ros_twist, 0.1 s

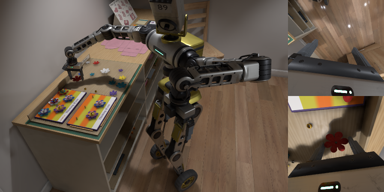R 463 -544 64, 0 -1 -100, 78 -63 1, 75. L 323 429 349, 0 0 -100, 0 100 0, 110. Base. Camera 690 855 949, -37 -68 -63, -86 51 -4

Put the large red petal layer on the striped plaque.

right_twist: {linear: {x: -0.044, y: 0.209, z: 0.021}, angular: {x: -0.01, y: -0.01, z: 0.40}}
right_gripper: {position: 0.075}
left_twist: {linear: {x: 0.000, y: 0.000, z: 0.000}, angular: {x: 0.00, y: 0.00, z: 0.00}}
left_gripper: {position: 0.110}
cmd_vel: {linear: {x: 0.000, y: 0.000}, angular: {z: 0.00}}
